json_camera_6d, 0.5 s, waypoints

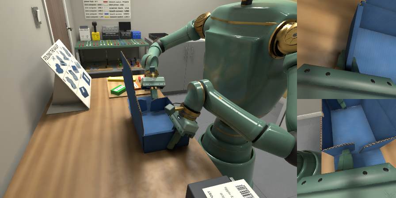R 32 16 854, 12 95 -29, -96 4 -27, 0. L 76 157 640, -42 85 33, -26 -46 85, 9. Base. Camera 1258, 1 -88 -47
{"right": {"position": [0.032, 0.016, 0.854], "rotation": [0.245, -0.308, -0.919, -0.962, 0.037, -0.269], "gripper": 0.000}, "left": {"position": [0.076, 0.157, 0.640], "rotation": [-0.873, -0.270, -0.406, -0.256, -0.456, 0.852], "gripper": 0.009}, "base": [0.000, 0.000, 0.000]}

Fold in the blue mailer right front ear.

{"right": {"position": [0.084, 0.037, 0.824], "rotation": [0.245, -0.309, -0.919, -0.963, 0.033, -0.267], "gripper": 0.000}, "left": {"position": [0.075, 0.159, 0.641], "rotation": [-0.873, -0.275, -0.402, -0.250, -0.456, 0.854], "gripper": 0.004}, "base": [0.000, 0.000, 0.000]}
